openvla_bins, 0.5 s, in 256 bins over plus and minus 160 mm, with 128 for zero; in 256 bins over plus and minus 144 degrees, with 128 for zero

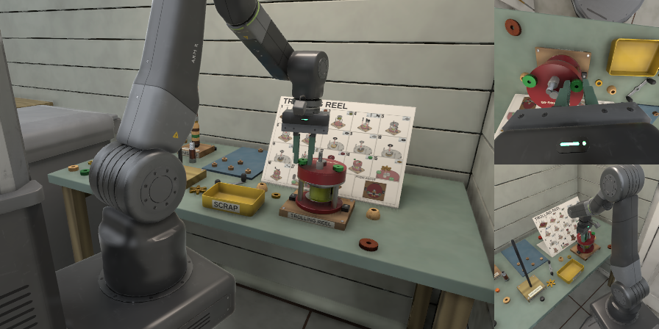R 142 -14 859, -1 94 33, -96 -10 25, 23. Base. Camera 417, 2 -94 -33

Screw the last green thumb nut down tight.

128 127 128 128 135 130 89 128 128 128
